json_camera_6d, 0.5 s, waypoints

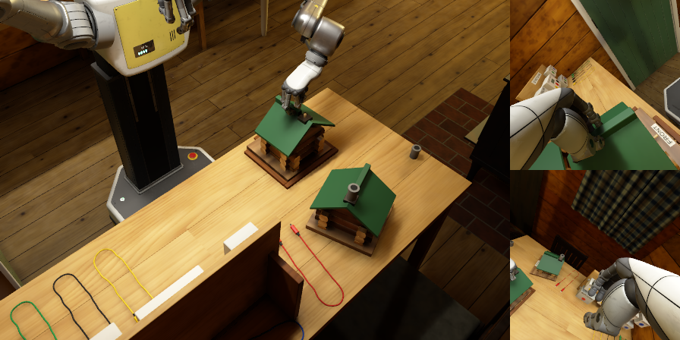R -170 -325 1068, 0 65 76, 67 57 -48, 27, tips 15 29 134, 25 72 135, 7 72 135, -11 44 71. L 117 -186 1452, 3 70 71, 76 -48 44, 10, tips 17 -38 134, 27 -63 136, 7 -64 135, -11 -46 60. Base. Camera 1194, 0 -64 -77
{"right": {"position": [-0.170, -0.325, 1.068], "rotation": [0.745, -0.509, 0.431, 0.667, 0.569, -0.480], "gripper": 0.027, "thumb": [0.015, 0.029, 0.134], "index": [0.025, 0.072, 0.135], "middle": [0.007, 0.072, 0.135], "ring": [-0.011, 0.044, 0.071]}, "left": {"position": [0.117, -0.186, 1.452], "rotation": [-0.653, -0.524, 0.547, 0.757, -0.482, 0.442], "gripper": 0.010, "thumb": [0.017, -0.038, 0.134], "index": [0.027, -0.063, 0.136], "middle": [0.007, -0.064, 0.135], "ring": [-0.011, -0.046, 0.060]}, "base": [0.000, 0.000, 0.000]}

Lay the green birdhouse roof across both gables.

{"right": {"position": [-0.171, -0.325, 1.068], "rotation": [0.745, -0.511, 0.430, 0.668, 0.569, -0.480], "gripper": 0.027, "thumb": [0.015, 0.029, 0.134], "index": [0.025, 0.073, 0.135], "middle": [0.007, 0.072, 0.135], "ring": [-0.011, 0.044, 0.070]}, "left": {"position": [0.115, -0.185, 1.457], "rotation": [-0.653, -0.523, 0.548, 0.757, -0.482, 0.441], "gripper": 0.000, "thumb": [0.019, -0.072, 0.118], "index": [0.022, -0.045, 0.127], "middle": [0.005, -0.047, 0.126], "ring": [-0.011, -0.045, 0.061]}, "base": [0.000, 0.000, 0.000]}
